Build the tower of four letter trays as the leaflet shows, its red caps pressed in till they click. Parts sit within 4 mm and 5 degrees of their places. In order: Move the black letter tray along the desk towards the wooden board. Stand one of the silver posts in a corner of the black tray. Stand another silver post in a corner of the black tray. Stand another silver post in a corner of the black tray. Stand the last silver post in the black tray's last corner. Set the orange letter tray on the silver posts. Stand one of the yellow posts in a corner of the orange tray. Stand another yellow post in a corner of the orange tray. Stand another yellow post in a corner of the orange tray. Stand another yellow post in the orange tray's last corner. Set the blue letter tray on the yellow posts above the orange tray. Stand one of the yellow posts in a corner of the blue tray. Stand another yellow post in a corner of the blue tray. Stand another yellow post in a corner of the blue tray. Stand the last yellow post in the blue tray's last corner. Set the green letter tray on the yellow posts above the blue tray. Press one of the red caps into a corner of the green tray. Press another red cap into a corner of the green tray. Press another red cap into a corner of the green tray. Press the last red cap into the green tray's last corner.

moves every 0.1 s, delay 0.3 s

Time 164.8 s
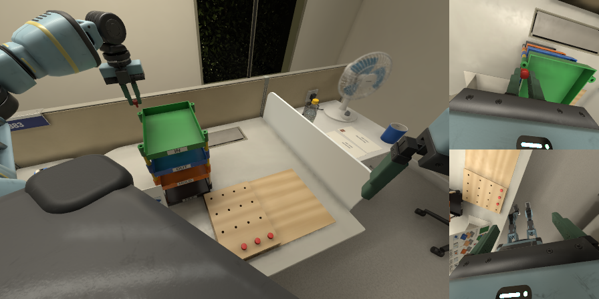C544 R562555274500600500585500447110e619535234 L422579385500600500594500535016e388536318 E532544

L500515500
L500515501
L500515501
L499517500
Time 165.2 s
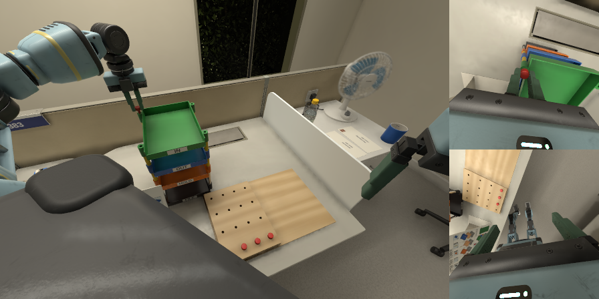C544 R562555274500600500585500447110e619535234 L422585386500600500594500535016e387538318 E532544

L499517501499500501500
hold
hold
hold
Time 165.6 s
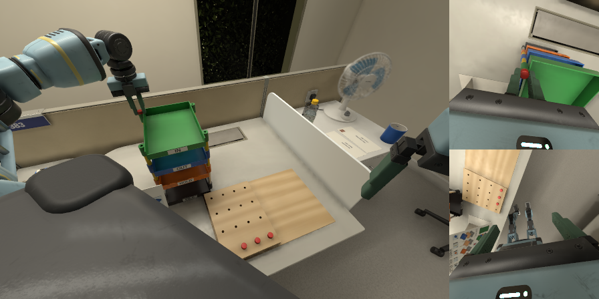C544 R562555274500600500585500447110e619535235 L422589387501600501594499535016e387539319 E532544

L498517500
L498515500
L498509500
L499503500
L499502501
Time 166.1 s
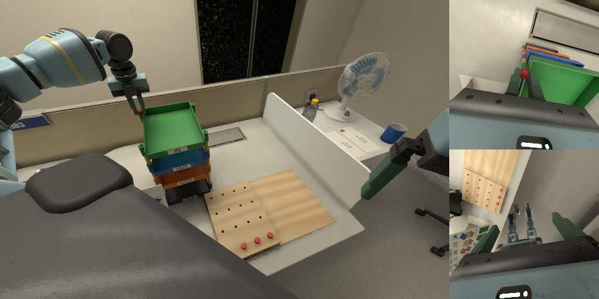C544 R562555274500600500585500447110e619535235 L422589387500600501594500535016e387539319 E532544

L499501501499500500514
hold
L500502500
hold
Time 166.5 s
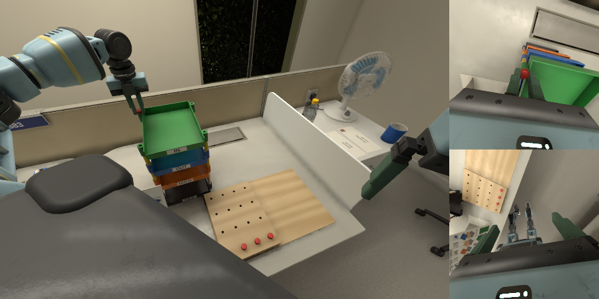C544 R562555274500600500585500447110e619535234 L422589386500600500594500535016e387539318 E532544

L501498499500500500503
L503488497e499494499
L508480493e499492498
L520481483
